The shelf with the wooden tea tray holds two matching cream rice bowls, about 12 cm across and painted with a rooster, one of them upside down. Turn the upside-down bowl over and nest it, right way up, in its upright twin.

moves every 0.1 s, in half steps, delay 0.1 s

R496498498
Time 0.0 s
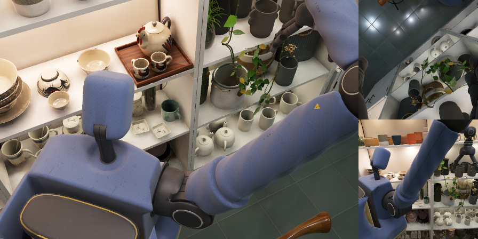C552 R603708486499600501405499530153t500408677i515590678m485590678e591631373

R496502498
R496512498e504520502
R496528498e504536502
R497544497e506548501
R496550498e511550500
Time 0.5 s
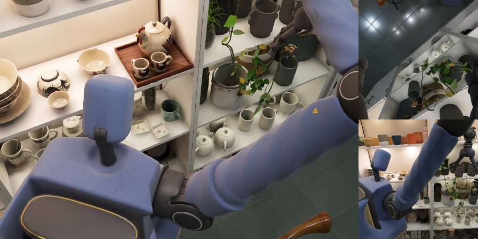C552 R603714485499600501405499530153t500408677i515590678m485590678e591637373

R496548498e511550500
R496540498e505546502
R496538498e504546502
R496538498e504546502
R496540498e504546502
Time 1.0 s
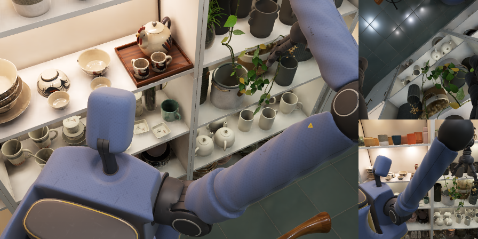C552 R603727486499600501405499530153t500408677i515590678m485590678e592649373

R496536498e504544502
R496526498e497540503
R496512498e497526503
hold
hold
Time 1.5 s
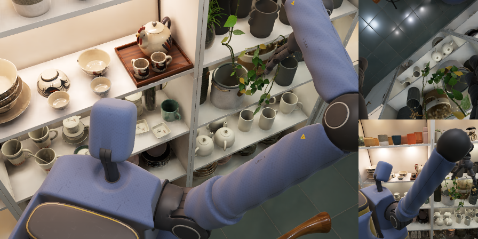C552 R603733486499600501405499530153t500408677i515590678m485590678e591656373

hold
hold
R503504488502490501500e501502487
R508508477505476504500t500501500i500499500m500499500e504504467
R515514461509458509500i500499500m500499500e514512434
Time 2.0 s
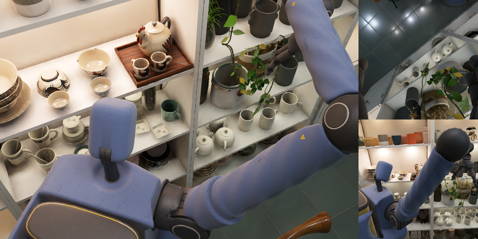C552 R604734484498600502402497522153t500408677i515590678m485590678e591656369

R522520446516444514500e525524410
R526524437522434514500
R526524437527430512500
R522522440531428509500t500504501i500497501m500497501
R518518440532428508500t500502500i500498500m500498500
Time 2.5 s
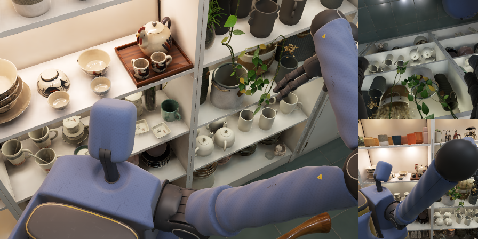C552 R610740469482597517408489462153t500410677i515589678m485589678e601669342

R510514443535430505500t500503501i500497501m500497501
R505512445538430504500t500500499i500499499m500499499
R502510446539430502500t500503501i500499501m500499501
R501508448539432500500t500500499i500500499m500500499
R495504452542434499500t500502501i500498501m500498501
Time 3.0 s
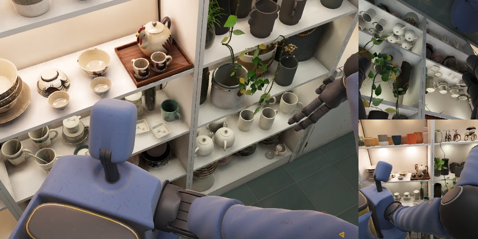C552 R612744455464587532449510414150t500414677i515586679m485586679e611690317

R490502454544434500500t500500499i500499499m500499499
R483498455546434501500t500503500i500499500m500499500
R478496460546436501500t500507501i500496501m500496501
R472492464548438501500t500501500i500499500m500499500
R465488465549438504500t500504501i500496501m500496501
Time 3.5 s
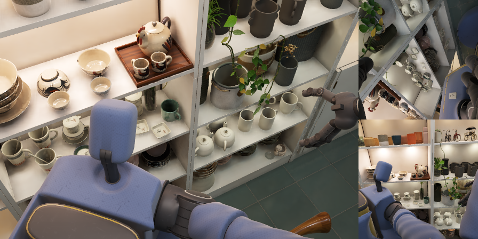C552 R609743445445574539498545411143t500418678i515583679m485583679e615706304

R457486468548438506500t500498499i500501499m500501499
R449482471549438509500t500504501i500498501m500498501
R440478478548438510500t500498499i500502499m500502499
R431474483547440512500t500505501i500497501m500497501
R429472488542446514500t500499499i500500499m500500499e550588520
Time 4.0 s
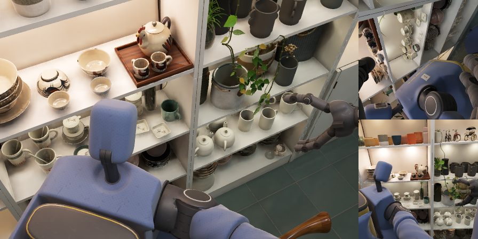C552 R596739437421554530535579450141t500419678i515582679m485582679e621724298

R427472492535452515500t500503500i500498500m500498500e553594528
R430474495528460515500t500509501i500494501m500494501e549594537
R437480498522468514500t500499499i500501499m500501499e546594540
R451482502517476512500t500505501i500496501m500496501e539580541
R455484502513480510500t500495499i500501499m500501499e535574544
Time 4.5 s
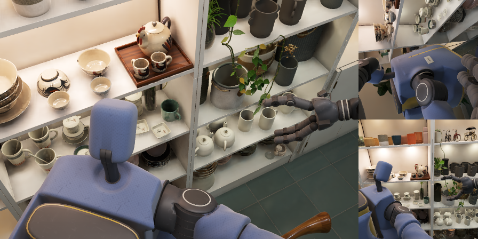C552 R579733435408538511537592489133t500424678i515579679m485579679e634748307

R453482501511480509500t500503500i500498500m500498500e532566545
R453482501513480510500t500497499i500500499m500500499e527560543
R444480503515480511500t500501500e525552546
R432478505515478511500t500497499i500501499m500501499e526540560
R424476508517474512500t500499499i500500499m500500499e528524574
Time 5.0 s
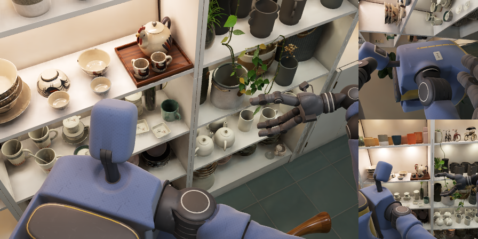C552 R566728435405531498530595508132t500423678i515577679m485577679e643764320

R412474511518474514500t500501500i500499500m500499500
R395470515521472516500t500500499
R383470518521472516500t500502500i500498500m500498500
R379472521521476516500t500499500i500499500m500499500
R379474521522482514500t500502501i500498501m500498501
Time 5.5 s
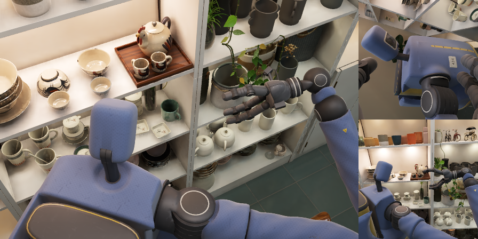C552 R538721440405522478514594533130t500423677i515576678m485576678e654771357

R379474521523486512500t500499500i500499500m500499500e507498621
R379478521524490511500t500503500i500497500m500497500e502488615
R382480524525494509500t500499499i500501499m500501499e496480608
R382484524527498508500t500502500i500499500m500499500
R381486526528502506500t500508501i500494501m500494501
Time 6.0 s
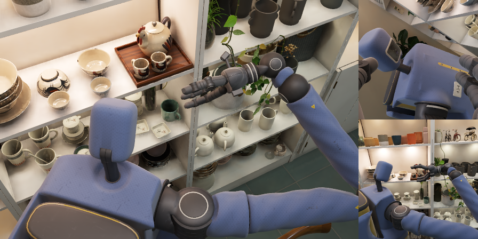C552 R507715446406520472502584554128t500424677i515574678m485574678e654766392

R381490526529508504500t500501500i500499500m500499500
R381492526532510501500t500505501i500495501m500495501e478446580
R383494527535514500500t500497499i500502499m500502499e472434568
R383498527538518497500e471426559
R382502529540522494500i500502499m500502499e463414558
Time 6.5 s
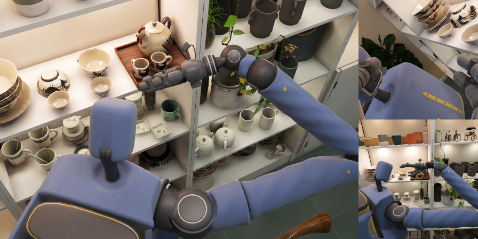C552 R476714454405526485506566575122t500427677i515572678m485572678e646749418

R384504529542524490500e455402557
R385508528543528486500e446390553
R387510527544530485500e433376547
R396512526541530481500e423364536
R407514522537528477500e412356526
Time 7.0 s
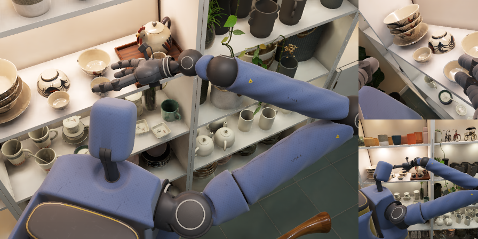C552 R447717462409538517530533589124t500426676i515572678m485572678e628716435

R414514521533528475500e401354515
R419514521532528473500e386350504
R423514520528528471500e372348491
R433512518525524474500e374366483
R449510512518520479500
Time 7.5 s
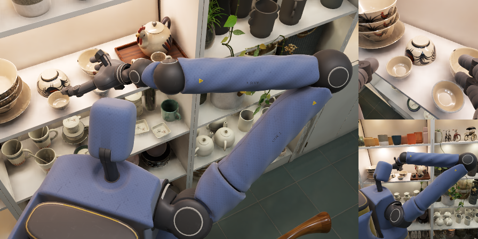C552 R426721467427551545553500585124t500426676i515572678m485572678e596678437

R470506509511514485500
R487500505
hold
hold
hold
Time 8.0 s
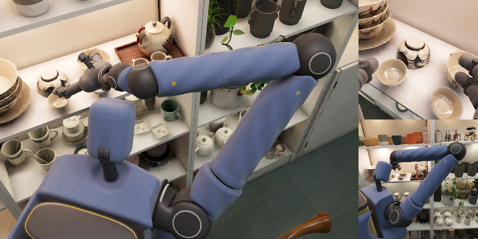C552 R423723469433553552558493581124t500426676i515572678m485572678e587669435

hold
hold
R495498498
R493496497
hold
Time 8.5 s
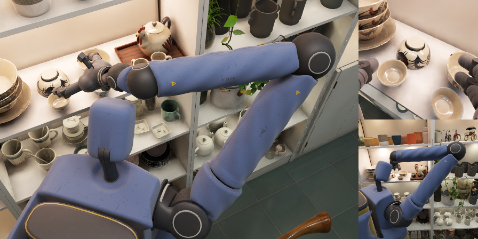C552 R422722469433553552558493581124t500426676i515572678m485572678e586669435

R495498498
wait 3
R496498498
Re508512492
Re507520490
Re509528489
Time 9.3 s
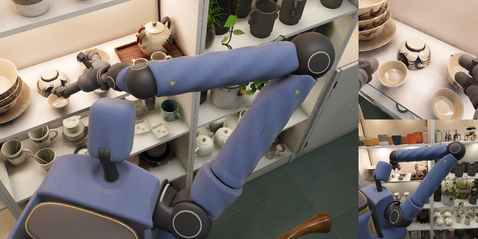C552 R422722469433553552558493581124t500426676i515572678m485572678e586670434

R496496498e509532489
Re508536488
Re508538488
Re508538488
R495498498e506538487
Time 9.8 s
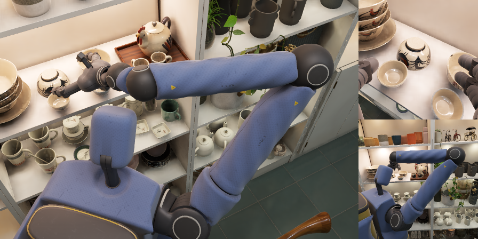C552 R422722469433553552558493581124t500426676i515572678m485572678e587678431

Re506538487
Re506538487
Re506538487
Re505536489
R496500498e504530491
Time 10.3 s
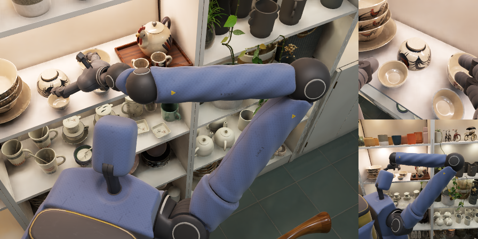C552 R422722469433553552558493581124t500426676i515572678m485572678e587685429

R496500498e505522494
Re504516495
hold
hold
hold
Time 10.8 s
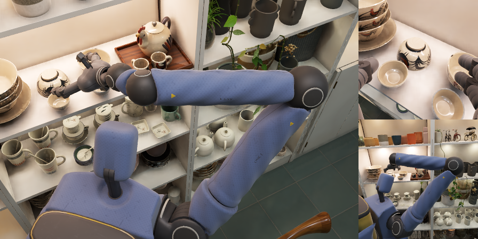C552 R422722469433553552558493581124t500426676i515572678m485572678e587690427

hold
R488506503501502498500t500503500i500498500m500498500
R474516508t500507501i500495501m500495501
R452530518500504496500t500504501i500498501m500498501
R439542528500508496500t500506501i500496501m500496501
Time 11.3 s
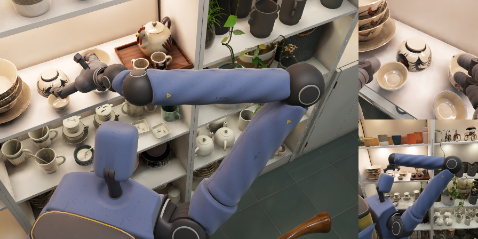C552 R418726471435554553559492580116t500431677i515569679m485569678e581687430

R432546531500508496500t500509501i500493501m500493501
R434544530500506496500t500510501i500492501m500492501
R451534522502504496500t500495499i500502499m500502499
R468522512
R485510504
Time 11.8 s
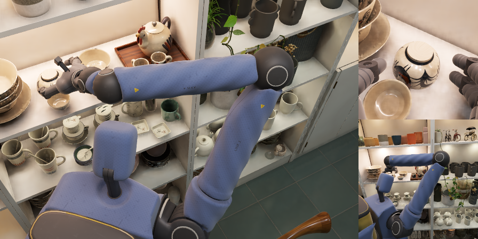C552 R404736478440557556562490577111t500433677i515566679m485566679e563682437

hold
hold
Ri500501500m500501500
hold
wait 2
R498498499
